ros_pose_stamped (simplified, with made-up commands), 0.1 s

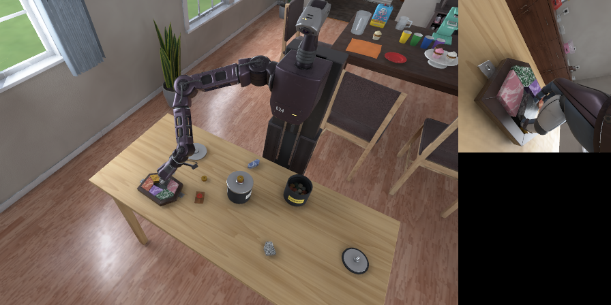R 491 -386 44, -3 -43 -90, 100 -6 0, 22, tips 14 16 104, 13 62 105, 5 38 53, -9 36 47, -18 36 43. Base. Camera 934 211 1049, -56 -33 -76, -53 85 2
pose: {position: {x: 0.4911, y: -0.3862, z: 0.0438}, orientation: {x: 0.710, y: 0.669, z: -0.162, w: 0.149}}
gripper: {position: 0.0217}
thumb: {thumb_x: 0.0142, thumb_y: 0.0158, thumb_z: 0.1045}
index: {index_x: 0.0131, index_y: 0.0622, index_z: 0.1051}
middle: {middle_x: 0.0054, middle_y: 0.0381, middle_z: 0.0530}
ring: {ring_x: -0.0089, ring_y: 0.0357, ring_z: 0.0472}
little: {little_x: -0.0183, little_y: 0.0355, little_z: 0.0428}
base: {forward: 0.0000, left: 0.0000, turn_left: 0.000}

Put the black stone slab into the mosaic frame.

pose: {position: {x: 0.4907, y: -0.3859, z: 0.0387}, orientation: {x: 0.711, y: 0.669, z: -0.161, w: 0.148}}
gripper: {position: 0.0066}
thumb: {thumb_x: 0.0153, thumb_y: 0.0368, thumb_z: 0.0994}
index: {index_x: 0.0153, index_y: 0.0423, index_z: 0.1001}
middle: {middle_x: 0.0054, middle_y: 0.0381, middle_z: 0.0531}
ring: {ring_x: -0.0091, ring_y: 0.0358, ring_z: 0.0470}
little: {little_x: -0.0180, little_y: 0.0356, little_z: 0.0428}
